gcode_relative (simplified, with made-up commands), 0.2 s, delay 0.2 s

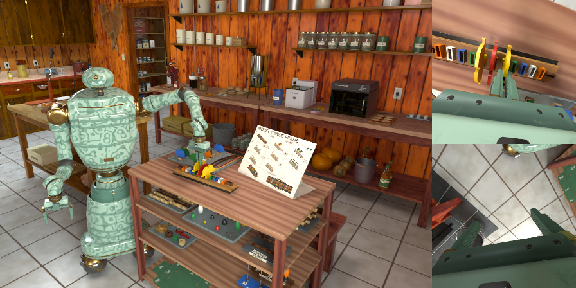R 372 -295 617, 0 0 -100, 0 100 0, 110. L 567 433 904, 0 0 -100, -86 -51 0, 6. Base. Camera 2040 -100 1569, -87 37 -34, 39 92 0

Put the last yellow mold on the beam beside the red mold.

T2 G91 G1 X-0.6 Y-0.5 Z-4.7 A0.0 B0.0 C0.0 S0.0
